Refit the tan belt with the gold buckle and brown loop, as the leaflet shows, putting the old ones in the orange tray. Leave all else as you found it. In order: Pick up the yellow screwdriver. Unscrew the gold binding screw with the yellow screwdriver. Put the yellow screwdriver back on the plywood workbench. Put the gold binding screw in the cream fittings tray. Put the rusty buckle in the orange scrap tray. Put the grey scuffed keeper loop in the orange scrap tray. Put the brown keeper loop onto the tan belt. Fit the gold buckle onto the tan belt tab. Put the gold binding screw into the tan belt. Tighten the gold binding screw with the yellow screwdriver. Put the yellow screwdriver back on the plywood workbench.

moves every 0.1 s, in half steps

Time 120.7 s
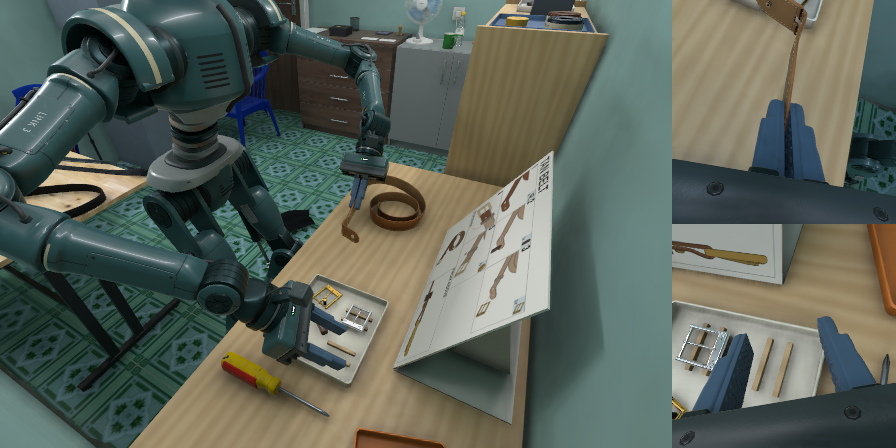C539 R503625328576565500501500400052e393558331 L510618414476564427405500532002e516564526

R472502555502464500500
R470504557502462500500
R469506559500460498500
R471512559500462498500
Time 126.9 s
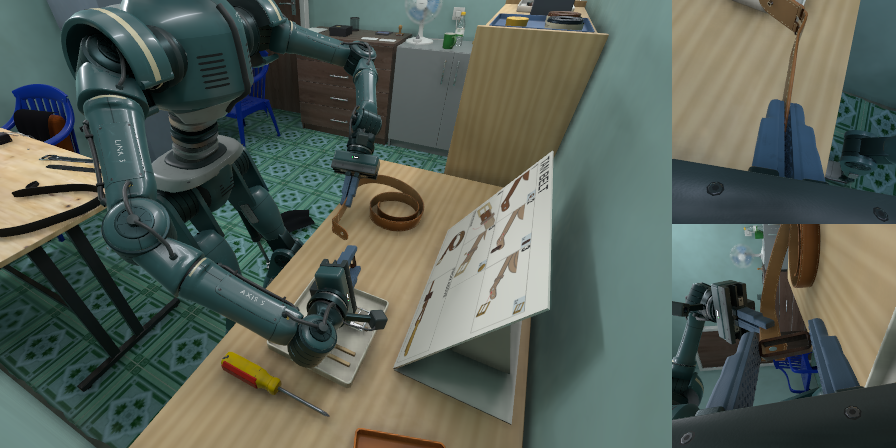C539 R509619374533512594518596481039e431581347 L505618416476564427405500532002e516563529

R516494539527480529500
R511500532513488519500
R507502524506494508500
R503502512
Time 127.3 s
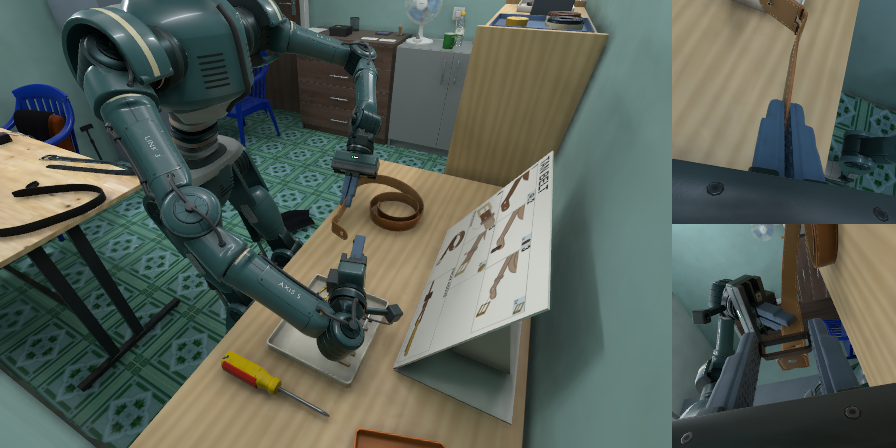C539 R513619381519501598500600499039e443582356 L505618416475564427405500532002e516563529

R502502506
hold
hold
hold
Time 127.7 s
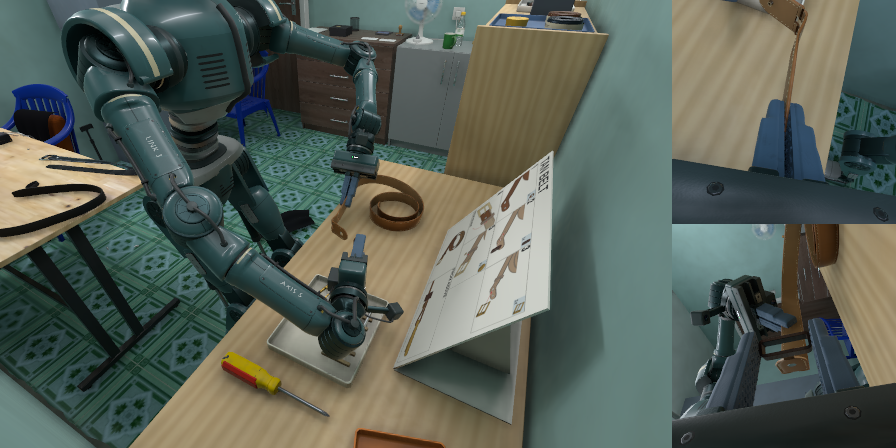C539 R513619383518500598500600500039e443582357 L505618416475564427405500532002e516563529

R498500502
R496498506500502502500
R494498510500504502500
R491498512500504500500
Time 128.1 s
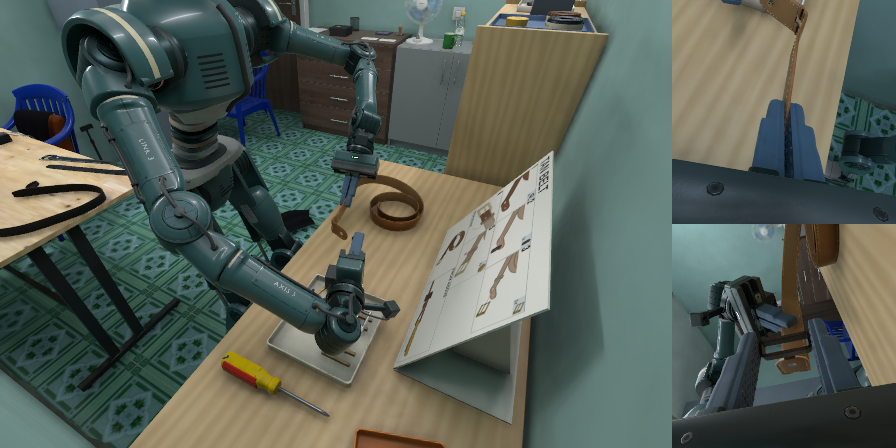C539 R512619384520501598499600500039e439583354 L505618416475564427405500532002e516563529

R491498512
R494498508500502500500
R494498506
R492500508
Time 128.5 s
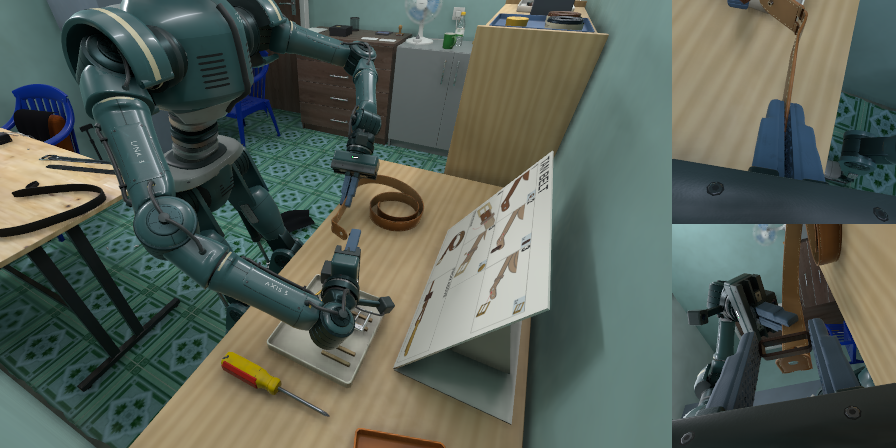C539 R510618386521501598500600500039e434583351 L505618416475564427405500532002e516563529

R492500510
R489500512
R487500513
R487500513
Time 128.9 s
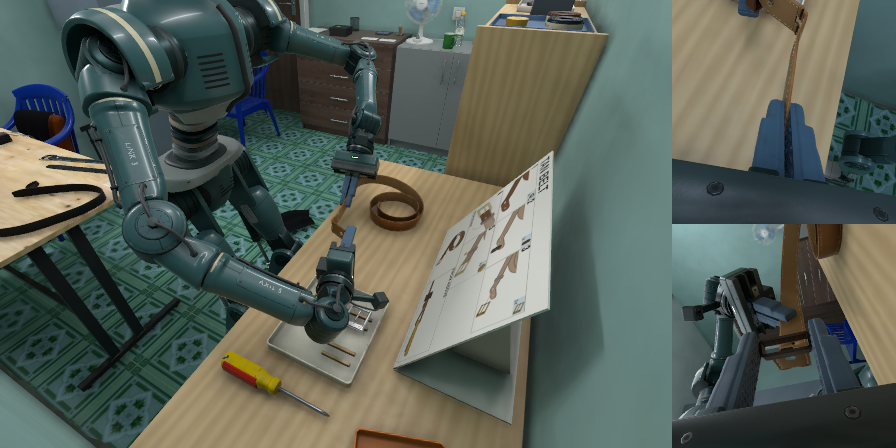C539 R508618389521501598499600500039e431584350 L505618416475564427405500532002e516563529

R489500512500498500500
R491500512
R491500512500498500500
R489500512
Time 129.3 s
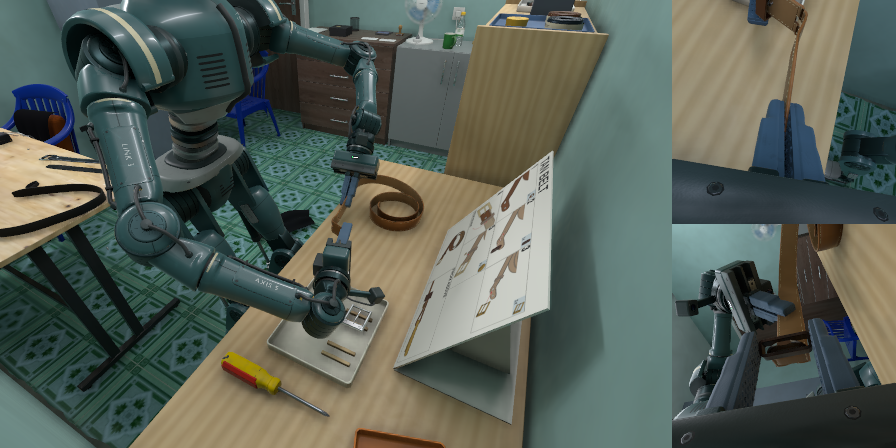C539 R506618391520500598499600500039e428584349 L505619416475564427405500532002e516563529

R490500510e492496492
R490500510
R491500512
R489500512500502500500
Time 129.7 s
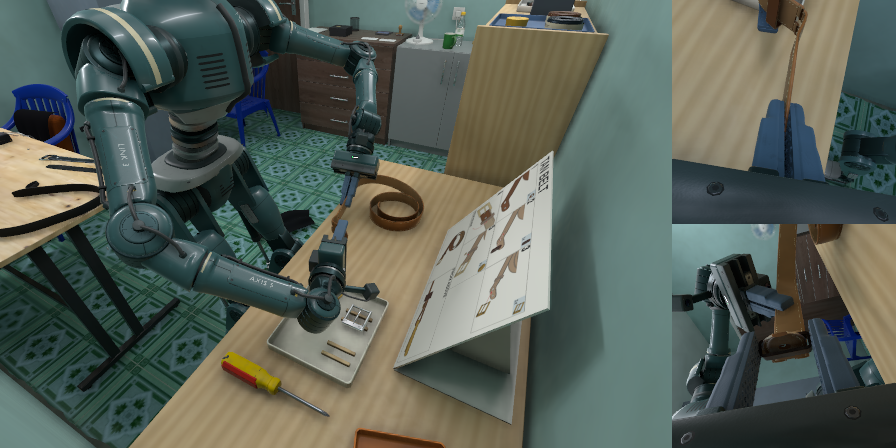C539 R504618394520500598500600500039e426584347 L505618416475564427405500532002e516563529

R487500511500508500500
R487500511500512500500
R490500510500518500500
R492498508500526500500
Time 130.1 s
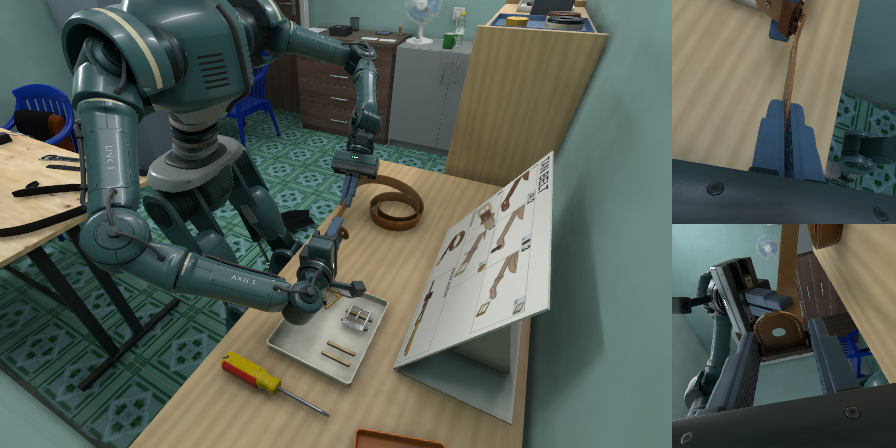C539 R501618396531501595499600500039e418584345 L505618416475564427405500532002e516563529

R492500508500532500500
R494500508500536500500
R496500506500538500500
R498500506500540500500
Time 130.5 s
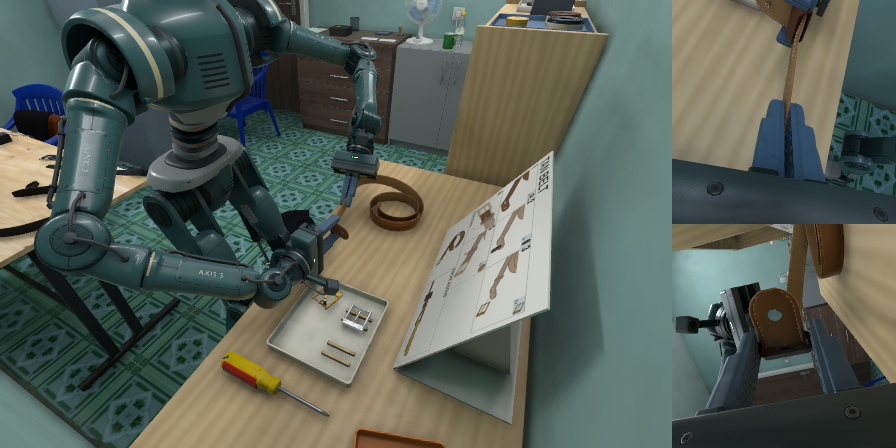C539 R500618398557501582499600500039e404584342 L505618416475564427405500532002e516563529

R500502506500542498500
R500502506500544498500
R502500506500544500500
R502500506500540500500
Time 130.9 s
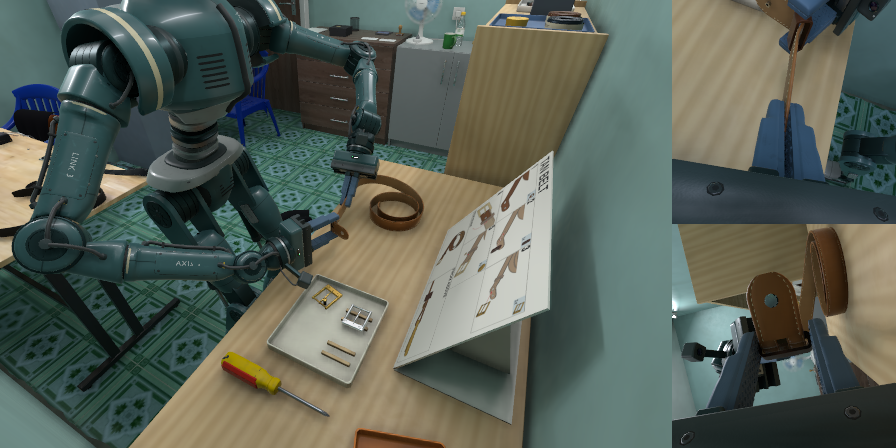C539 R500618399580500560500600500039e390588347 L505618416475564427405500532002e516563529

R504502510500536500500
R505502512500532500500
R507500516500528500500
R507500520500522500500
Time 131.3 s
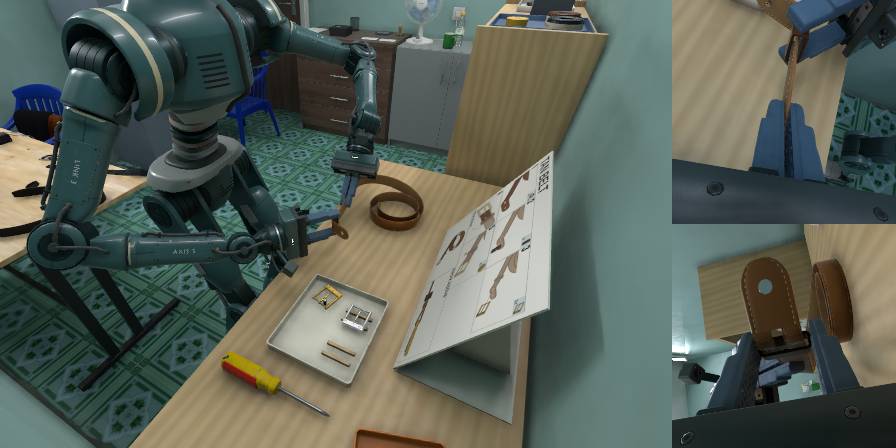C539 R501618402592501540499600500039e381598359 L505618416475564427405500532002e516563529

R509500522500514500500
R509502524500506500500
R509502528
R509502528500498500500
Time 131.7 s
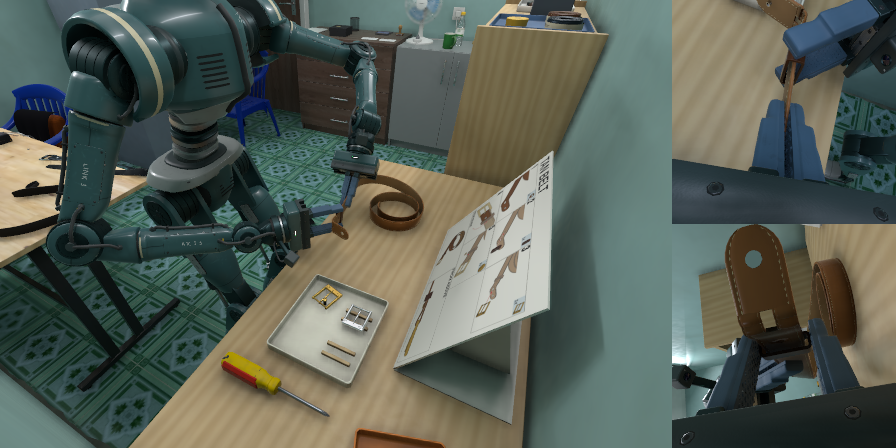C539 R503619407593501536499600500039e380603368 L505619416475564427405500532002e516563529

R507500520500496500500
R503500512
hold
hold
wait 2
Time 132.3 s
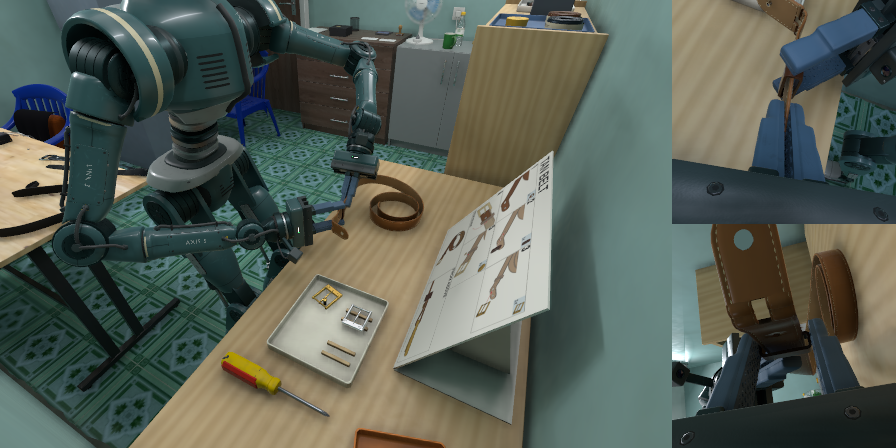C539 R504618410593500537499600500039e382604368 L505618416475564427405500532002e516563529

R500502500500500500514
hold
R500500500
hold
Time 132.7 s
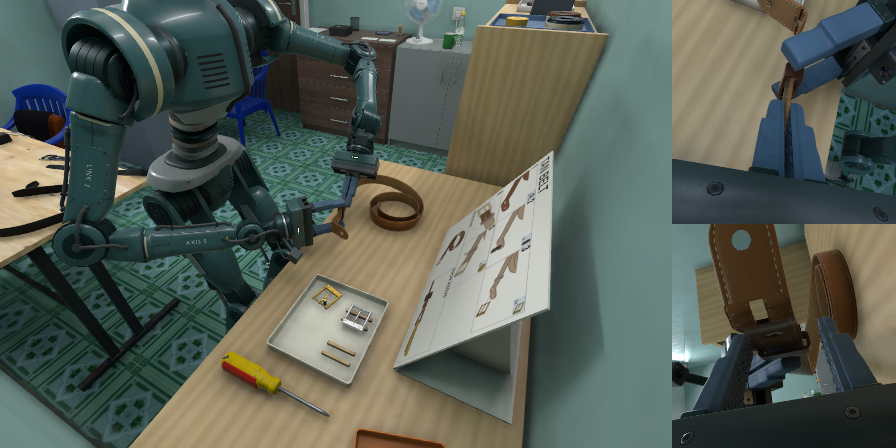C539 R504619410593500537499600500053e382604368 L505618416475564427405500532002e516563529

hold
hold
Re498504508
hold
Re495506514
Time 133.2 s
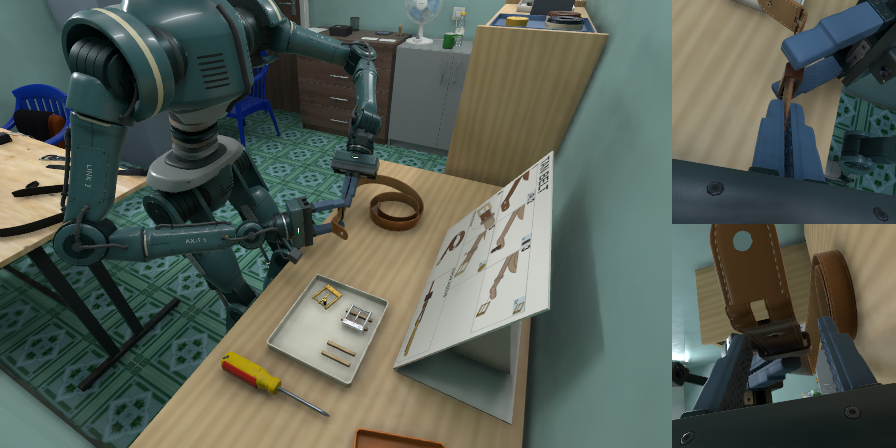C539 R504619410593501537499600500053e381605369 L505619416475564427405500532002e516563529

hold
Re495506516
R498500502
R496500504
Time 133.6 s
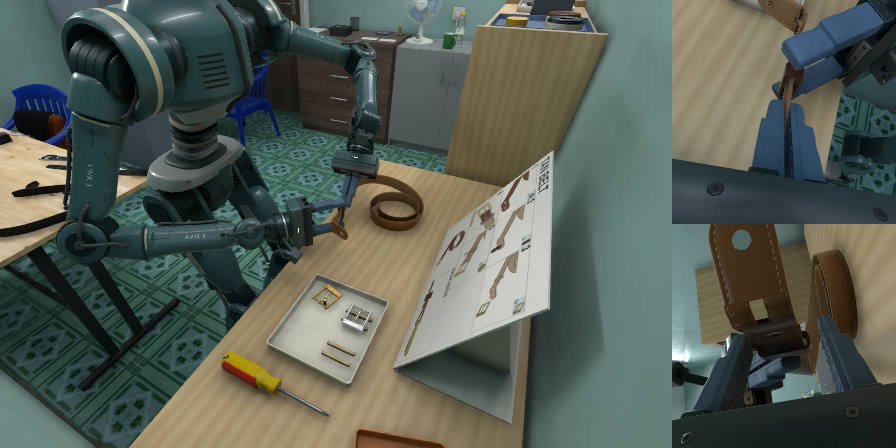C539 R504619410593501537499600500053e380606372 L505618416475564427405500532002e516563529

R492500504
R482500507
R469498513
R463500514496502500500
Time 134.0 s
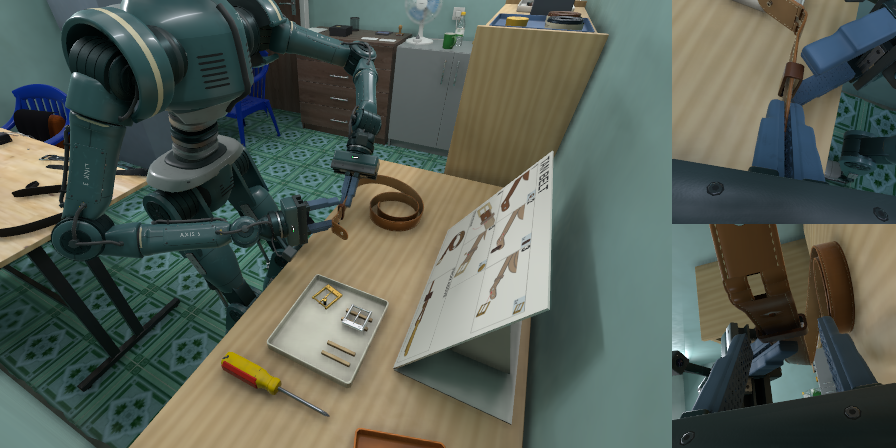C539 R501619412593501537499600500053e376605374 L505619416475564427405500532002e516563529

R466502509488506503500
R472502499476512507500 L504500502
R482504489461516512500 L508500506
R495504478447522520500 L510498510
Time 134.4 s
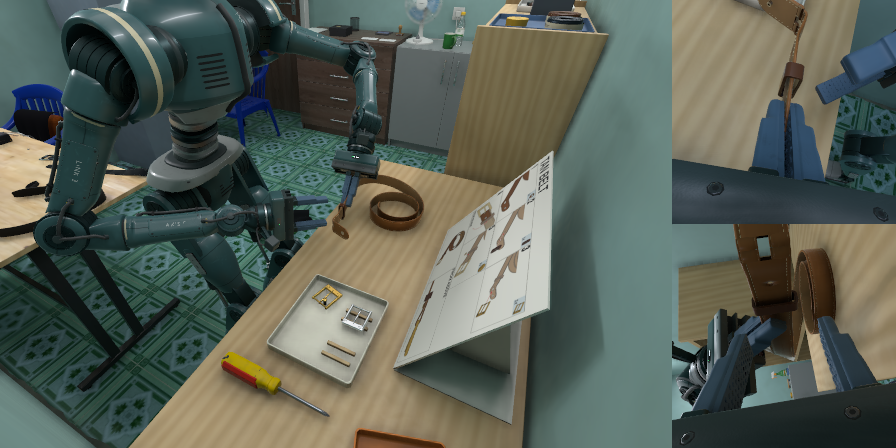C539 R494619412595512528493598482053e370602373 L505618417475564427405500532002e516563529

R499504466437524525500 L513500513
R500506462437522531500 L517500515
R498508460440520537500 L517500517
R496508462446514542500 L517500519
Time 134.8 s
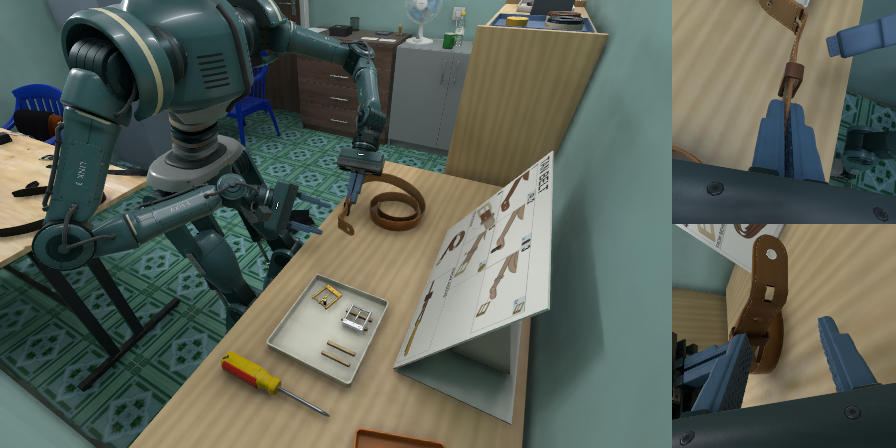C539 R494620404591541499466575443053e383599359 L509618420475564427405500532002e515563532

R496508464452510546500 L517500517
R495506466456506550500 L515498513
R493504468464500552500 L512500511
R491504470472498555500 L508500508
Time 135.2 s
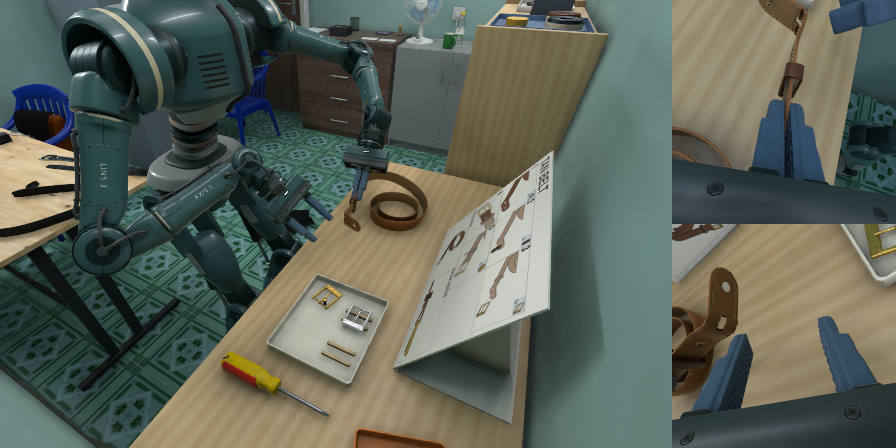C539 R492621397571567478443535426053e399601358 L512618423476564427405500532002e514563535

R493504468480500551500 L506500506
R495504466486508545500e572496505
R500504464492522538500e568498513 L500500500
R506504462497542524500e555508528
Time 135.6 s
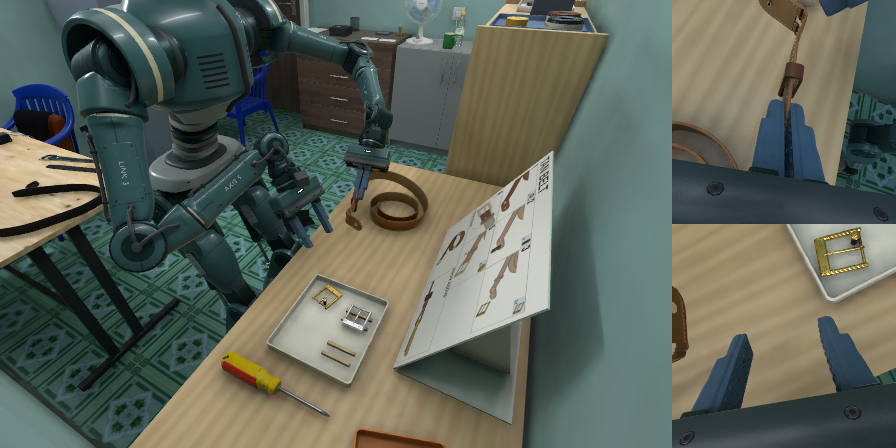C539 R491622389542584465431504428053e415600360 L513618424476564427405500532002e514563535

R508504462497552512500
R507504474498546504500e546488502
R507502480498538500500e558442452
R505502476498536498500e561422441
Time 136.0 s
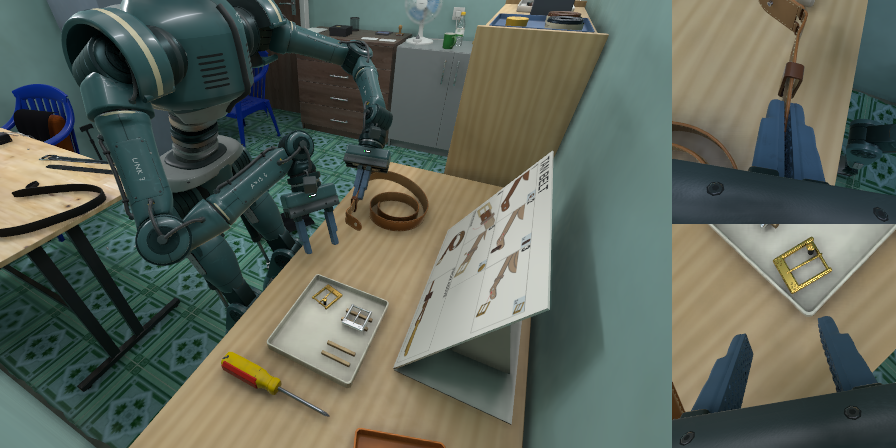C539 R493623383523585453411500455053e426596359 L513618424476564427405500532002e514563535

R503504476498536498500e552428456
R505506476498546500500e557430470
R509506466498566500500e567424481
R512506458496582500500e566430495
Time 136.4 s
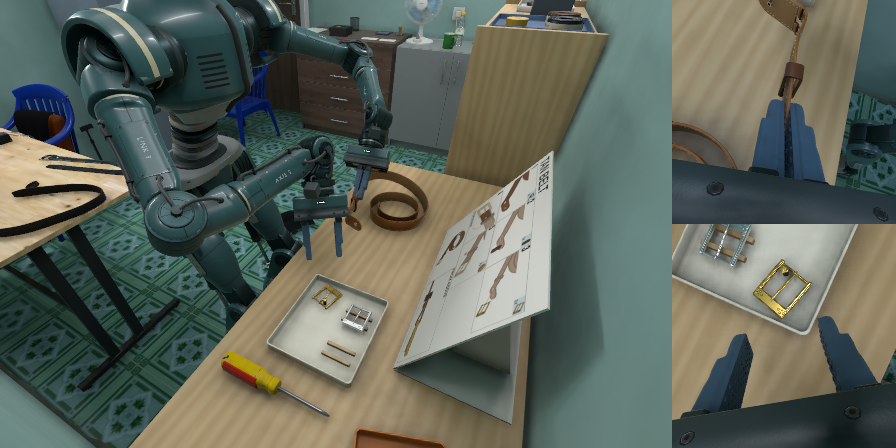C539 R494624377504584446400500492053e440579352 L513618424476564427405500532002e514563535

R510506460496584500500e554448506
R510508464496580500500e544462512
R509512470498574502500e535470514
R507516476498562502500e529474513
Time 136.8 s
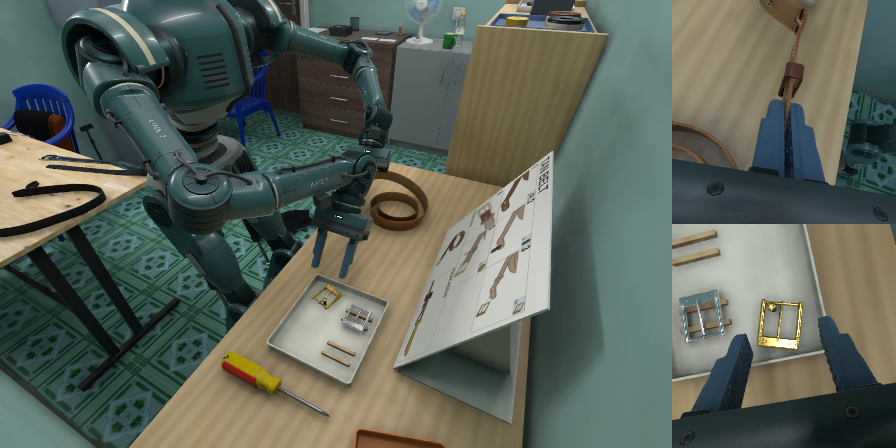C539 R496626369471582451414500551053e450570354 L513618424476564427405500532002e514563535

R505520484498542500500e522482511
R504520490498524500500e514490509
R502514496500510500500e508492504
R500510500e502496500
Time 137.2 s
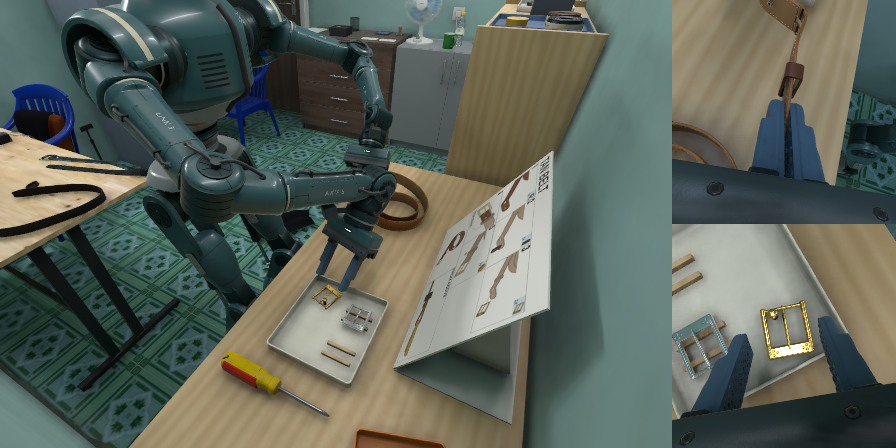C539 R497630366460582458427500569053e454567356 L513618424476564427405500532002e514563535

hold
hold
hold
R500504498
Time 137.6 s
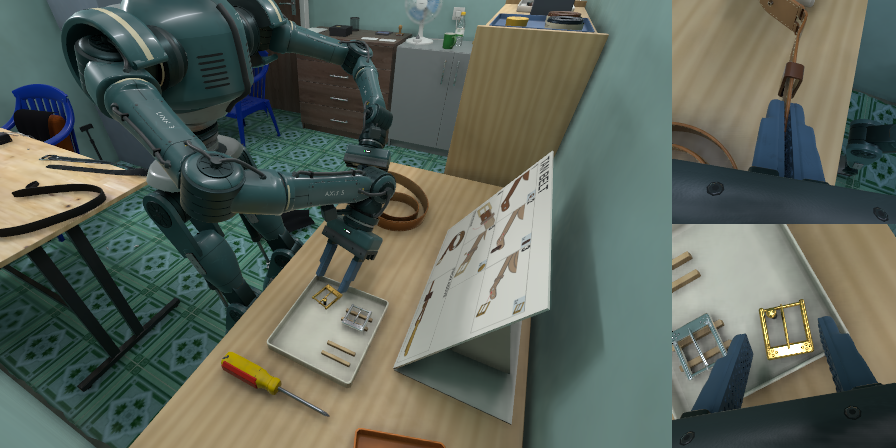C539 R497631366461582458427500568053e454567356 L513618424476564427405500532002e514563535

R498508498500500500497e502494498
R496514498e502492498
R498518496e502494500
R498522498e502496502
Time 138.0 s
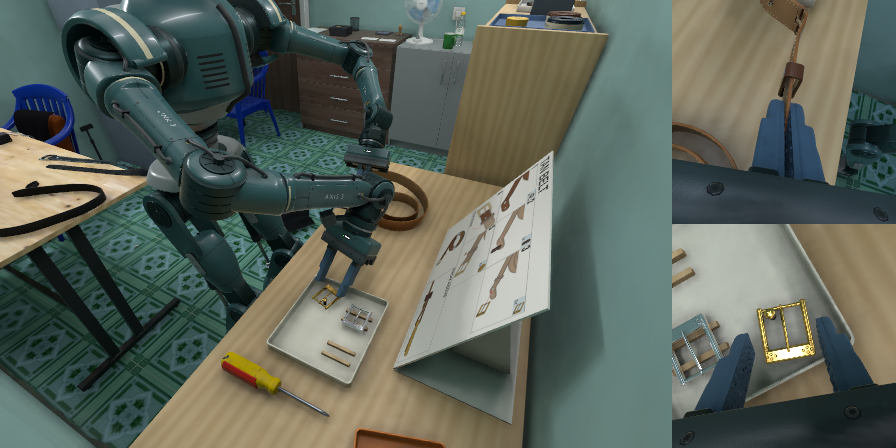C539 R497635365460582458427500568050e454566356 L513618424476564427405500532002e514563535

R498520500e504500504
R498514500e500502502
R500510500
hold
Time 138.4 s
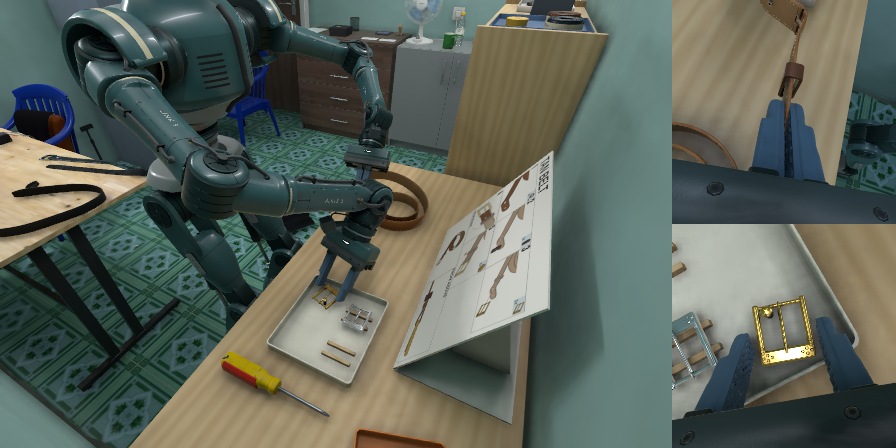C539 R496637365460582458427500568050e455566357 L513618424476564427405500532002e514563535

hold
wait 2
R500504500
R500506500
R500506500
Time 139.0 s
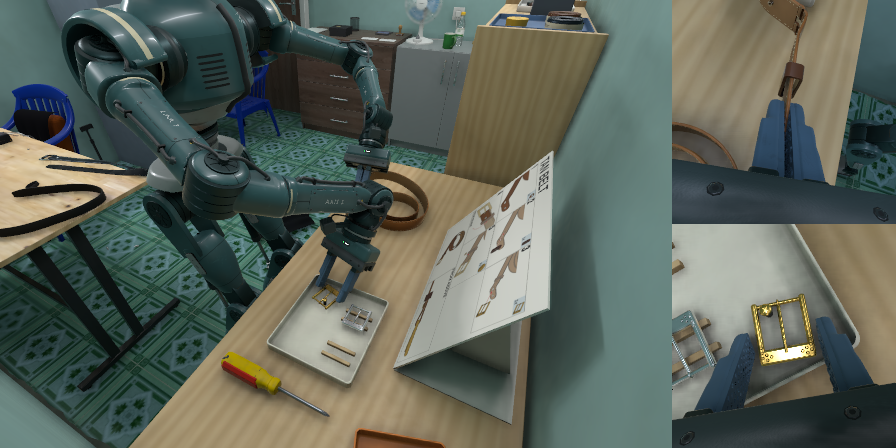C539 R496638365460582458427500568050e455567357 L513618424476564427405500532002e514563535

R500506500
R498508500
R500500500
hold
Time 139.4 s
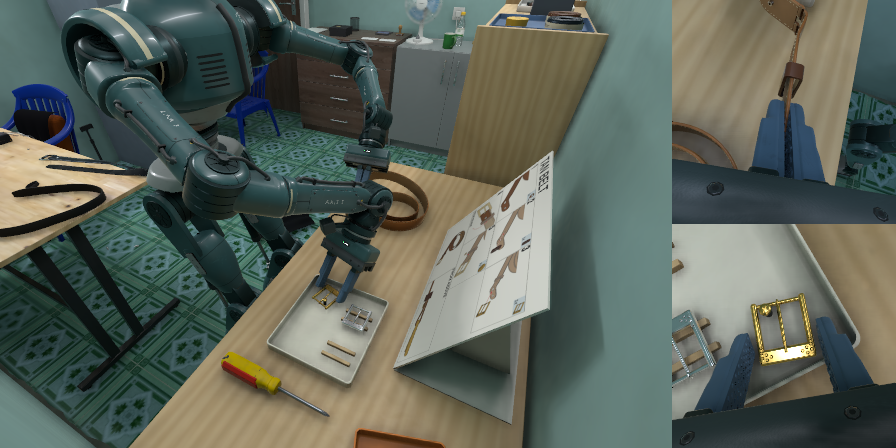C539 R497638365461582458427500568050e455567357 L513618424476564427405500532002e514563535

hold
hold
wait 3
R498500500500498500460
R498500500500498500460
